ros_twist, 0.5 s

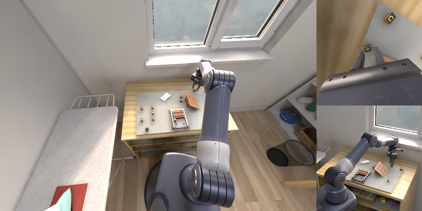R 708 42 56, 0 0 -100, -49 -87 0, 30. Base. Head 15 55. Camera 12 172 724, 55 15 -82, 26 -97 0

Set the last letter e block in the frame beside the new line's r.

twist: {linear: {x: 0.019, y: -0.002, z: -0.026}, angular: {x: 0.00, y: 0.00, z: 0.00}}
gripper: {position: 0.030}
cmd_vel: {linear: {x: 0.000, y: 0.000}, angular: {z: 0.000}}
head: {pan: 0.00, tilt: 0.00}
